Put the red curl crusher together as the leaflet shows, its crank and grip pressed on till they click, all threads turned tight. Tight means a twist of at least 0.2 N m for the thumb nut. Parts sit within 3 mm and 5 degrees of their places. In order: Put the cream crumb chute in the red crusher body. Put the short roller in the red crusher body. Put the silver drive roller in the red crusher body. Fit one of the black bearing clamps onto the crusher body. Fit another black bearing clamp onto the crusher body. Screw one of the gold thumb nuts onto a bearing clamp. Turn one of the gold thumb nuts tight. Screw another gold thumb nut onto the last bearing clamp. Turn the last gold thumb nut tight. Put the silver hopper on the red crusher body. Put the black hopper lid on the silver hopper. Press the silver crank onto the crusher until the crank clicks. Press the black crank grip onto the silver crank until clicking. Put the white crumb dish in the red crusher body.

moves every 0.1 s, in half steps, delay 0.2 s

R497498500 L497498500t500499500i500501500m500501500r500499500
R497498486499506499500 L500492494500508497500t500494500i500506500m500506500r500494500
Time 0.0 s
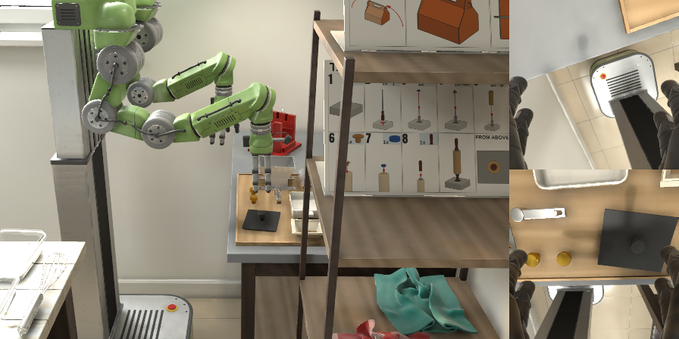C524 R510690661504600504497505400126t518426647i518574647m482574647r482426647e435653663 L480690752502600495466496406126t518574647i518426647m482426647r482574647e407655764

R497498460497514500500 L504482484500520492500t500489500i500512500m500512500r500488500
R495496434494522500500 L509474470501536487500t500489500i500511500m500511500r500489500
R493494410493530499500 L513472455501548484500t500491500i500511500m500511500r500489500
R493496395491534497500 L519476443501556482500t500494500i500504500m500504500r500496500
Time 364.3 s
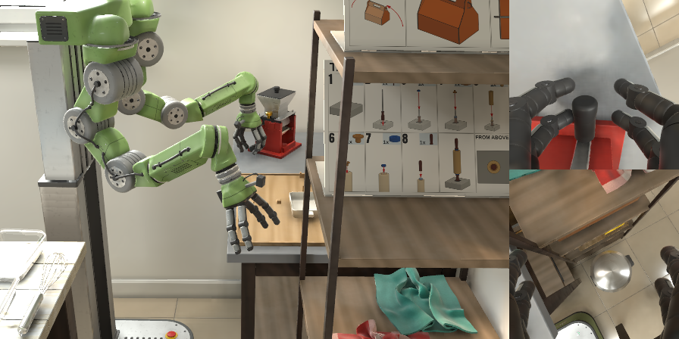C524 R505688570543587475453498412126t518426647i518574647m482574647r482426647e418668620 L503711774507600502415505553037t519527647i518473647m482473647r482527646e434663733

L512450456500496500500t500508500i500492500m500492500r500508500
L520456430501490501500t500513500i500487500m500487500r500513500e503482483
L530472409501488501500t500516500i500483500m500483500r500517500e504486476
L535486400503486503500t500517500i500482500m500482500r500518500e510490476
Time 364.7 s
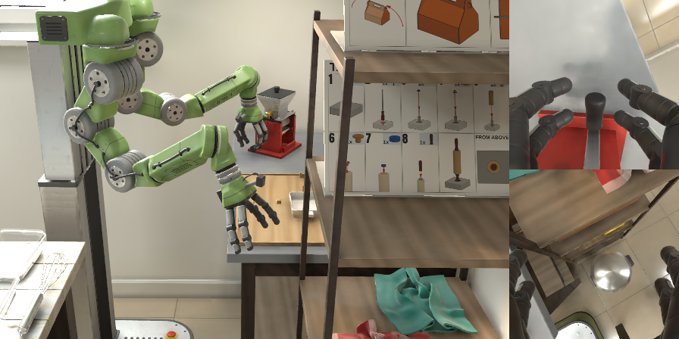C524 R505688570543587475453498412126t518426647i518574647m482574647r482426647e418668620 L505702766507600503414505550052t519535647i518466647m482466647r482534647e434659731

L537496396501486501500t500517500i500482500m500482500r500518500
L538500395501486501500t500517500i500482500m500482500r500518500
L538500395501484501500
L538500395501484501500
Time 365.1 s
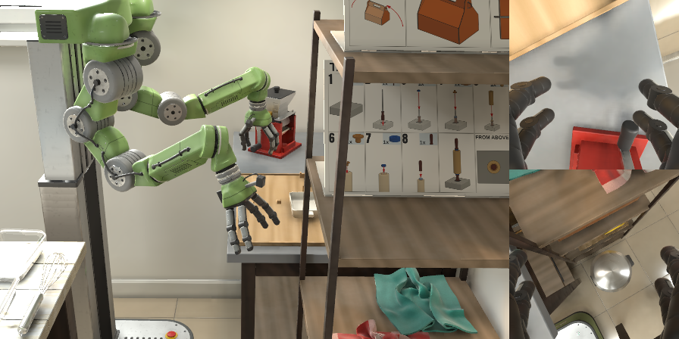C524 R505688570543587475453498412126t518426647i518574647m482574647r482426647e418668620 L513701745505600506409502541097t519557647i518444647m482444647r482557647e436657726

L537502396501486499500
L538502395501486499500
L537502396503486500500
L538500395503486500500
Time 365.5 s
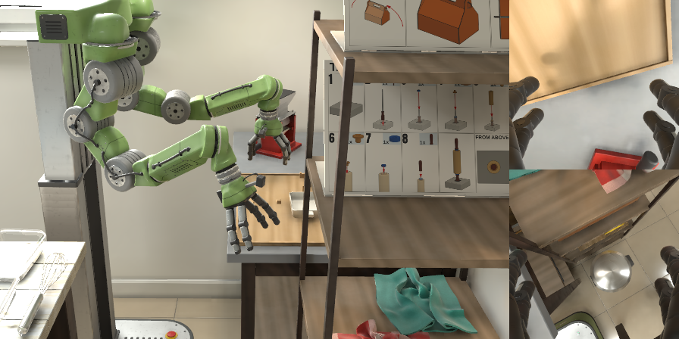C524 R505688570543587475453498412126t518426647i518574647m482574647r482426647e418668620 L520701723504599509405501531109t519563647i518437647m482437647r482563647e442654721

L537502396501486499500
L538500398501486499500e552484458
L538502398501486499500e556482454
Re501500499 L538500398501486499500e557478450
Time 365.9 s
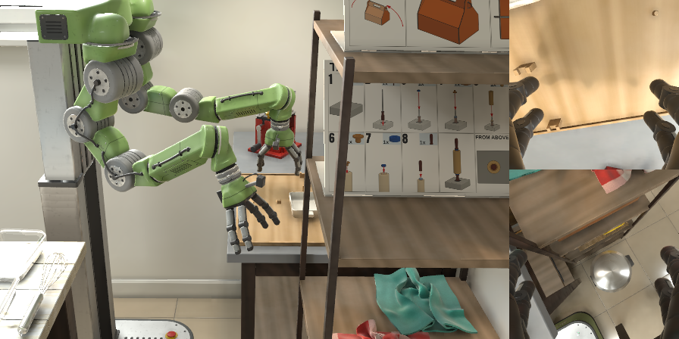C524 R505688570543587475453498412126t518426647i518574647m482574647r482426647e418668620 L528702701502599512402500521109t519563647i518437647m482437647r482563647e453650712

Re500496500 L537500396501486499500e557472444
L538500395501486499500
L538502398501486499500
L537500399501486499500
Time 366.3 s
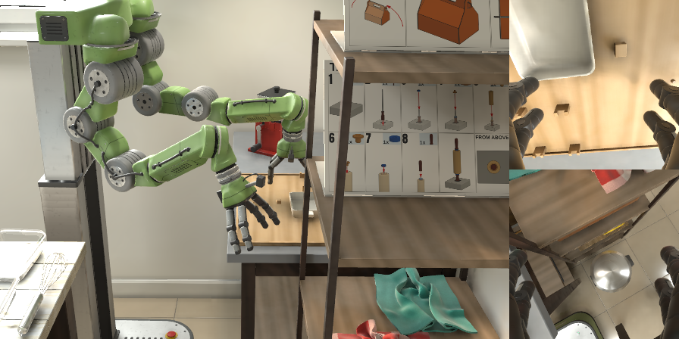C524 R505688570543587475453498412126t518426647i518574647m482574647r482426647e418668620 L536703680500599515401499510109t519563647i518437647m482437647r482563647e465644700

L534500408503488497500
L531500419501490496500
L522500440500492497500
L515498462499494499500
